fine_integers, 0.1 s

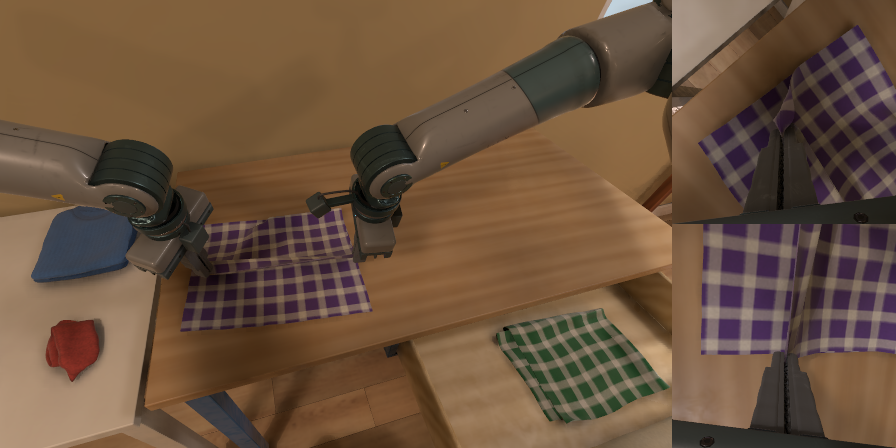R 506 -90 906, 23 3 -97, 97 2 23, 2. L 501 204 906, 23 3 -97, 90 -39 20, 2. Base. Head -6 46. Camera 136 -7 1379, 69 -7 -72, -10 -100 0
50566,-8957,90576,20925,21348,2785,189,50137,20389,90591,25245,16700,3200,202,0,0,0,-987,7982

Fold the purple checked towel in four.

50057,-9050,89997,20959,21323,2686,0,49650,20486,89999,25429,16630,3167,0,1,2,2,-987,7979
